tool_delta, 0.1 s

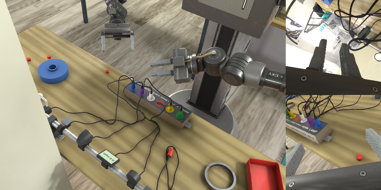R -74 718 914, 7 29 -95, -100 0 -8, 110. L 67 638 704, -94 32 13, 3 45 -89, 25. Base. Camera 826, 3 74 67, 100 -4 0

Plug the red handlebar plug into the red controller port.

R500500500 L482533483502520491500 B500500500
